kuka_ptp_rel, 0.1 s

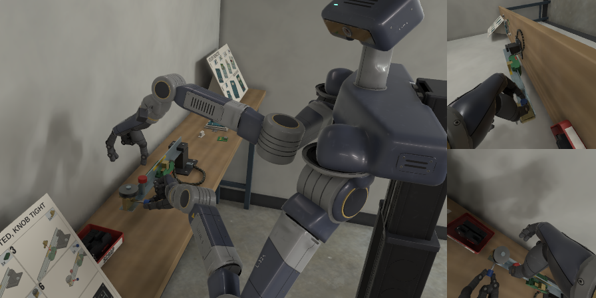R joints -63 94 79 72 -84 -65 -12, 603 14 223, 0 -1 -100, 100 2 0, 70, tips 15 4 124, 24 89 125, 7 89 125, -10 40 66, -21 40 59. L joints 48 45 -90 107 24 -37 -48, 540 23 100, 87 1 -49, -1 100 0, 5, tips 16 -32 124, 16 -59 125, 6 -45 63, -10 -43 56, -22 -42 51. Torso joints 594. Base. Camera 133 860 721, 21 -87 -44, -96 -26 5

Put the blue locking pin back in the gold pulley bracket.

R: GRIP(70.4)
L: PTP_REL {A1 -0.19, A2 0.24, A3 0.18, A4 -0.26, A5 0.28, A6 0.12, A7 -0.04}
L: GRIP(0.0)
